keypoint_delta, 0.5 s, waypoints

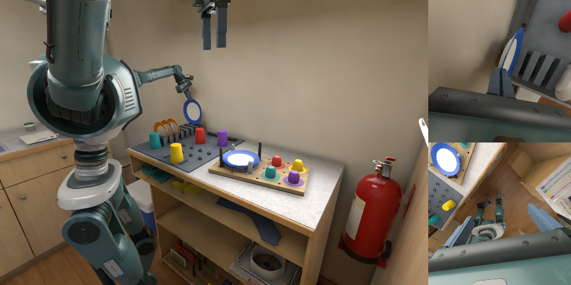R -1 -34 563, 0 100 0, 29 0 -96, 110. L -171 254 1464, 36 91 19, -52 37 -77, 3. Base. Camera 1341, -1 37 93, 100 2 0

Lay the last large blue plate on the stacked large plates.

R500500500 L568412443502499495497504489
